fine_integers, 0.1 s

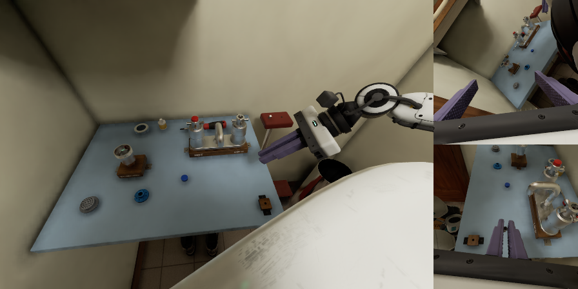R 322 -302 124, 36 60 -71, 85 -52 -1, 10. L 205 315 331, 70 -60 -38, -68 -42 -60, 128. Base. Head -30 48. Camera 138 -39 497, 58 -33 -74, -50 -87 0
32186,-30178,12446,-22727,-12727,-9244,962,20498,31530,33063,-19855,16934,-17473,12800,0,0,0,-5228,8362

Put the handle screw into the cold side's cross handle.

36174,-31916,15081,-23604,-11615,-9743,0,20501,31528,33058,-19857,16938,-17469,12800,15,-2,2,-5224,8361
